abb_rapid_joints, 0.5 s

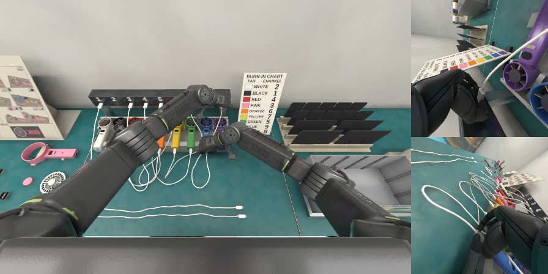R joints 37 24 -62 82 70 -52 -56, 475 -3 49, 14 5 -99, -2 100 4, 2, tips 16 28 91, 16 47 92, 6 38 52, -8 36 47, -18 35 43. L joints 57 -2 -59 41 70 -37 -86, 676 -75 142, 62 -4 -78, 8 100 2, 12, tips 14 -22 90, 14 -58 92, 6 -36 63, -9 -34 56, -18 -33 50. Torso joints 818. Base. Head 0 56. Camera 124 -1 696, 56 0 -83, 0 -100 0
T_ROB_R: MoveAbsJ [37.0,23.6,-62.0,81.8,69.5,-51.6,-55.6], vmax, fine, tool0;
T_ROB_R: g_MoveTo 2.3;
T_ROB_R: Set_thumb [16.0,27.7,90.9];
T_ROB_R: Set_index [16.2,47.5,92.4];
T_ROB_R: Set_middle [5.7,37.8,52.2];
T_ROB_R: Set_ring [-8.1,36.4,47.0];
T_ROB_R: Set_little [-18.4,35.4,42.7];
T_ROB_L: MoveAbsJ [57.3,-1.6,-58.7,40.6,70.4,-36.6,-86.3], vmax, fine, tool0;
T_ROB_L: g_MoveTo 12.5;
T_ROB_L: Set_thumb [14.4,-21.9,90.2];
T_ROB_L: Set_index [14.1,-57.6,91.7];
T_ROB_L: Set_middle [5.5,-36.3,62.6];
T_ROB_L: Set_ring [-8.6,-33.6,55.6];
T_ROB_L: Set_little [-18.2,-33.3,50.2];
Set_torso [817.5];
Set_base [0.0,0.0,0.0];
Set_head [0.0,55.9];

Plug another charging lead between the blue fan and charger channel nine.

T_ROB_R: MoveAbsJ [37.6,22.7,-61.9,79.6,70.8,-51.8,-57.7], vmax, fine, tool0;
T_ROB_R: g_MoveTo 0.4;
T_ROB_R: Set_thumb [16.6,45.6,80.8];
T_ROB_R: Set_index [18.3,31.6,81.2];
T_ROB_R: Set_middle [5.7,37.8,52.1];
T_ROB_R: Set_ring [-8.2,36.5,46.9];
T_ROB_R: Set_little [-18.3,35.4,42.6];
T_ROB_L: MoveAbsJ [57.4,-1.8,-58.6,40.2,70.5,-36.6,-86.6], vmax, fine, tool0;
T_ROB_L: g_MoveTo 12.6;
T_ROB_L: Set_thumb [14.3,-21.8,90.2];
T_ROB_L: Set_index [14.6,-58.0,91.7];
T_ROB_L: Set_middle [5.6,-36.3,62.7];
T_ROB_L: Set_ring [-8.7,-33.8,55.0];
T_ROB_L: Set_little [-17.7,-33.1,49.8];
Set_base [0.1,0.2,0.0];
